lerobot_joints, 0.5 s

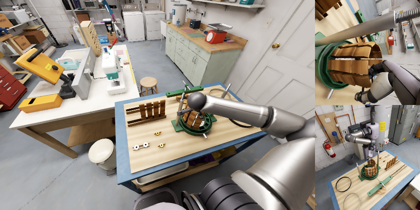R joints 143 77 35 128 -122 -96 66, 402 -346 1043, -28 -37 -89, 86 -50 -6, 37, tips 8 7 104, 17 56 105, 3 57 105, -8 34 56. Torso joints 827. Base. Head -16 47. Camera 127 -24 1499, 65 -18 -73, -27 -96 0
{"j1.pos": 143.2, "j2.pos": 76.9, "j3.pos": 35.5, "j4.pos": 127.9, "j5.pos": -122.3, "j6.pos": -95.9, "j7.pos": 65.9, "grip.pos": 46, "thumb_x.pos": 7.7, "thumb_y.pos": 6.9, "thumb_z.pos": 104.4, "index_x.pos": 17.3, "index_y.pos": 56.3, "index_z.pos": 105.1, "middle_x.pos": 3.0, "middle_y.pos": 56.5, "middle_z.pos": 104.9, "ring_x.pos": -8.4, "ring_y.pos": 33.9, "ring_z.pos": 55.7, "t1.pos": 827.1, "forward.pos": 0.0, "left.pos": 0.0, "turn_left.pos": 0.0, "pan.pos": -15.8, "tilt.pos": 47.2}

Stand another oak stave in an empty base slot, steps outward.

{"j1.pos": 144.3, "j2.pos": 76.4, "j3.pos": 36.3, "j4.pos": 127.5, "j5.pos": -120.8, "j6.pos": -96.8, "j7.pos": 65.0, "grip.pos": 46, "thumb_x.pos": 7.6, "thumb_y.pos": 7.0, "thumb_z.pos": 104.4, "index_x.pos": 17.2, "index_y.pos": 56.2, "index_z.pos": 105.1, "middle_x.pos": 3.0, "middle_y.pos": 56.6, "middle_z.pos": 104.9, "ring_x.pos": -8.4, "ring_y.pos": 34.6, "ring_z.pos": 55.4, "t1.pos": 827.1, "forward.pos": 0.0, "left.pos": 0.0, "turn_left.pos": 0.0, "pan.pos": -15.8, "tilt.pos": 47.2}
